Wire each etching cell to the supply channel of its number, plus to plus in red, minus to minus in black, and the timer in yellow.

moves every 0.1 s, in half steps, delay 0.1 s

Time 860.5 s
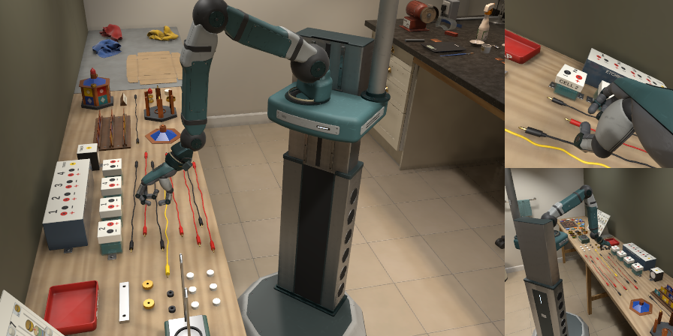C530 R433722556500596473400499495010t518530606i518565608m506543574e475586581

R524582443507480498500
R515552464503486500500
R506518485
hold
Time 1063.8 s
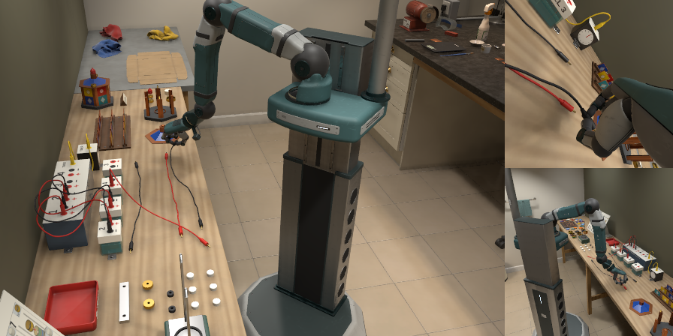C530 R428725676491594532403484519000t518536606i518557607m506544562e477592649

R466448449476516525500m500501500
R466450449476516525500t501510495
R466458449475514523500
R467464450475514523500t500509495i502490494
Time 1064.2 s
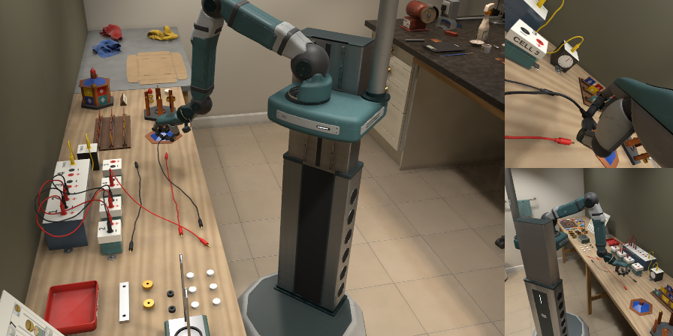C530 R421714665477596517410472534001t518536606i518557607m506545562e477585642

R467470450473512522500t501512494i503488493
R469476451473512522500t501514492i503486491
R472482451473512522500t501511494i503488493
R473486449471510521500t501514493i503486491
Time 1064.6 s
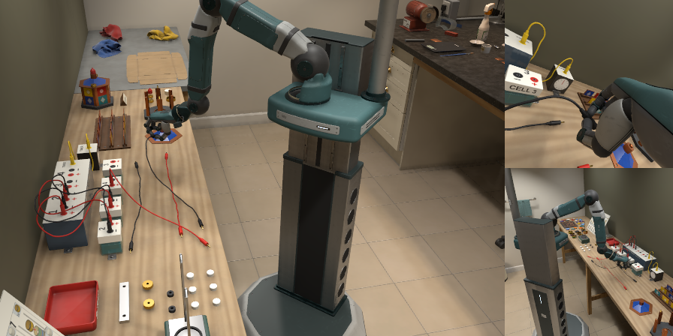C530 R414709654462593501419466548000t518536606i518557607m506545562e475584637

R473490449471510521500t500510495i502489493
R473492449470510520500t500509496i502490494
R473494452470510520500t501510495i503489493
R473494452470508520500t500509496i502490494
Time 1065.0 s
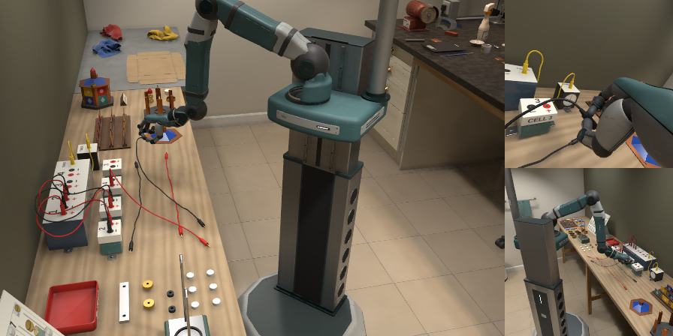C530 R408707643449585485428467561000t518536606i520557608m506545562e472586632

R476494452470508520500t501510495i501489493
R475494451468506519500t502508496i497491494
R475494451468506516500
R475494453468506516500
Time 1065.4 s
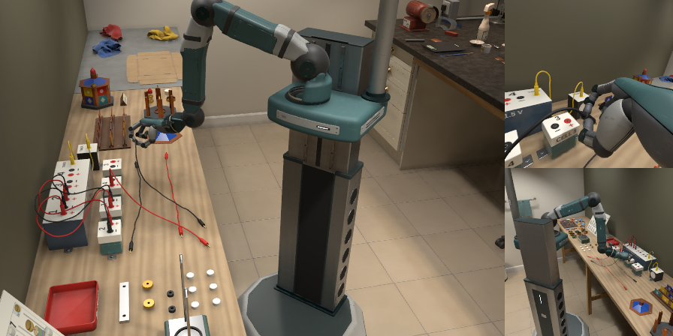C530 R402705632437572470436474572000t516537605i523556608m506545562e469590627

R476494452467504517500
R475494451467504517500t503508497i498490493
R473502447466502515500
R471508443468500513500
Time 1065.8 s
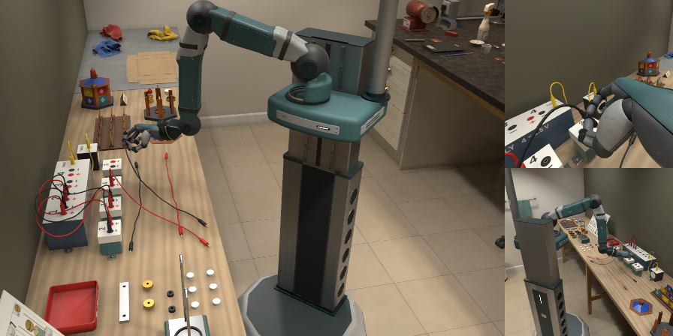C530 R396703621429555457441485579001t517535606i518557608m506545562e466594621

R470520440470498513500
R470530437472496511500
R473538437476496509500t502510495
R478538443481494505500t502509496
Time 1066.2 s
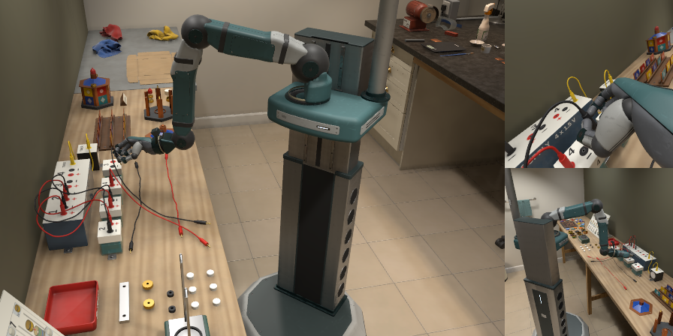C530 R390709608426539446440497580001t518535606i519557608m506545562e463605614

R487526465490496503500
hold
Ri502491494
hold
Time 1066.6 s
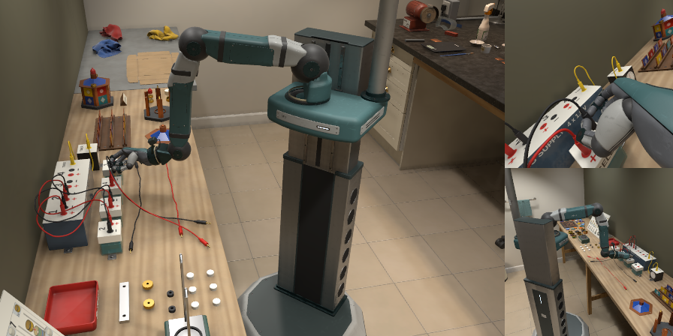C530 R388712603426536443438500579001t518535606i519556607m506545562e462609611

hold
R493508500494502501500
R487516500490502503500
R487518500493502502500
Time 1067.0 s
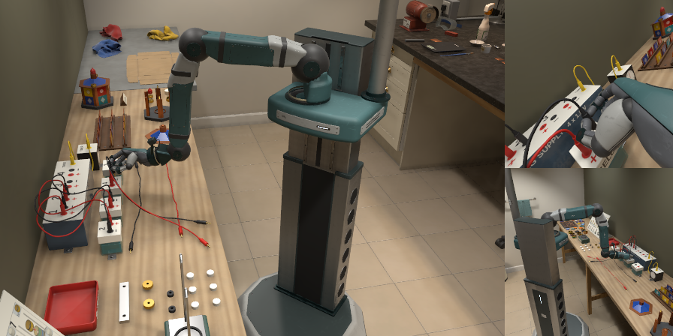C530 R387713603426533442439502579001t518535606i519556607m506545562e461612611

R489512502
R493508502
R493506502
R497506500502500497500
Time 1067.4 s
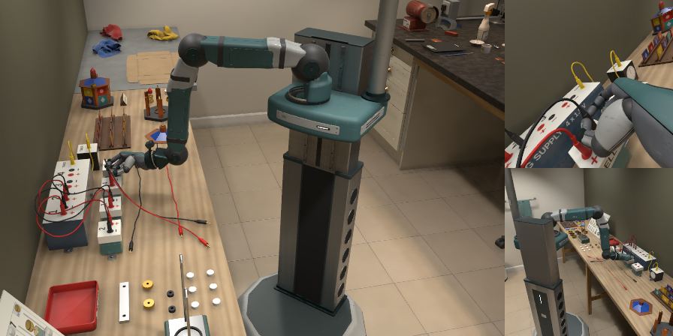C530 R385716603425532442439502580001t518535606i519556607m506545562e461615611

R502506501508498493500
R507502500515496486500
R513500500519494482500
R510500500514496485500t499509496
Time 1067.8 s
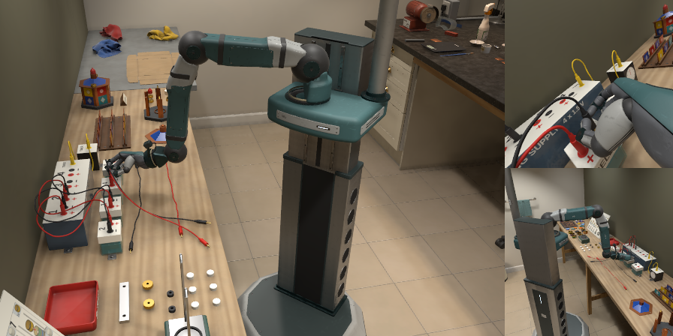C530 R386716604430544443437500578001t519535606i519557607m506545562e462610611

Rt500511495i503489493
R501502498501500498500t501513493i503487491m500500501
hold
hold
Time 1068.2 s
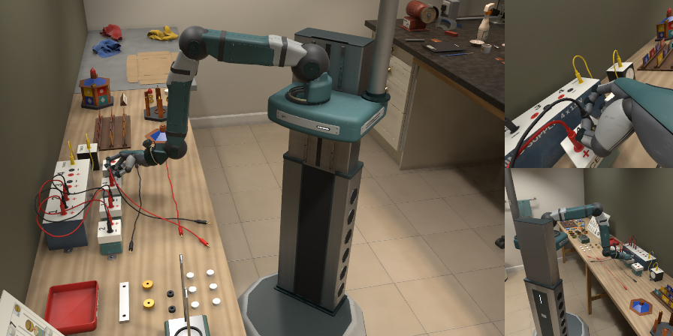C530 R387717603432547444437500577001t518535606i520557607m506545563e462609611

Rt502516492i502485490
Rt502517491i504484489
Rt502518489i504483487
Rt503520487i505481485
